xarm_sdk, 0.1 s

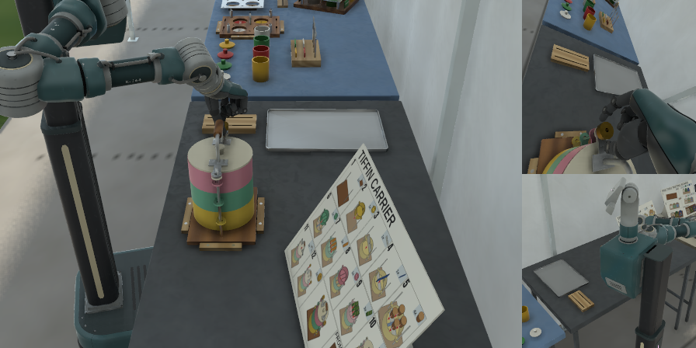R 286 -325 199, -1 0 -100, 69 72 -1, 11, tips 1 28 124, 28 66 126, 6 44 73, -9 40 65, -21 40 59. Base. Camera 125 -1462 867, 17 80 -58, 97 -22 -1
arm.set_servo_cartesian([286.4, -325.1, 199.0, -179.6, -0.1, 136.1])
arm.set_gripper_position(101)
arm.move_thumb(1.2, 28.5, 124.3)
arm.move_index(28.4, 65.6, 125.6)
arm.move_middle(6.4, 44.2, 73.4)
arm.move_ring(-9.4, 40.5, 65.4)
arm.move_little(-21.2, 39.9, 58.9)
base.move(0.0, 0.0, 0.0)

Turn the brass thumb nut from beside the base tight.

arm.set_servo_cartesian([286.5, -325.0, 199.1, -179.6, -0.1, 136.1])
arm.set_gripper_position(86)
arm.move_thumb(-2.8, 30.5, 124.3)
arm.move_index(32.4, 63.6, 125.7)
arm.move_middle(6.4, 44.2, 72.6)
arm.move_ring(-9.4, 40.5, 64.7)
arm.move_little(-21.1, 40.0, 59.0)
base.move(-0.2, 0.0, 0.0)
